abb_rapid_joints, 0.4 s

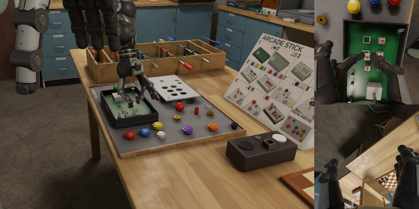R joints -39 139 48 111 -73 32 61, 492 -265 417, 0 0 -100, 0 100 0, 126, tips 0 -75 145, 23 74 147, 0 74 147, -23 74 147. L joints 52 84 -93 120 -36 -16 147, 369 344 73, 22 -24 -95, -82 -57 -4, 9, tips 0 16 145, 23 -78 145, 0 -11 146, -23 -78 145. Torso joints 852. Base. Camera 655 -545 507, -20 88 -44, 97 23 2
T_ROB_R: MoveAbsJ [-39.1,139.0,48.4,110.9,-73.2,32.1,60.9], vmax, fine, tool0;
T_ROB_R: g_MoveTo 126.1;
T_ROB_R: Set_thumb [0.0,-75.3,145.1];
T_ROB_R: Set_index [23.0,73.6,146.7];
T_ROB_R: Set_middle [0.0,73.6,146.7];
T_ROB_R: Set_ring [-23.0,73.6,146.7];
T_ROB_L: MoveAbsJ [52.0,83.6,-92.9,120.0,-36.3,-15.6,147.3], vmax, fine, tool0;
T_ROB_L: g_MoveTo 9.2;
T_ROB_L: Set_thumb [0.0,15.8,145.0];
T_ROB_L: Set_index [23.0,-77.8,145.4];
T_ROB_L: Set_middle [0.0,-11.1,146.2];
T_ROB_L: Set_ring [-23.0,-78.2,144.7];
Set_torso [852.3];
Set_base [0.0,0.0,0.0];

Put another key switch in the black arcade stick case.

T_ROB_L: MoveAbsJ [52.1,83.6,-92.8,119.8,-36.4,-15.4,147.3], vmax, fine, tool0;
T_ROB_L: g_MoveTo 0.0;
T_ROB_L: Set_thumb [0.0,8.8,142.3];
T_ROB_L: Set_index [23.0,-77.7,145.5];
T_ROB_L: Set_middle [0.0,-0.4,141.6];
T_ROB_L: Set_ring [-23.0,-78.0,144.7];
Set_base [0.1,-0.1,0.0];
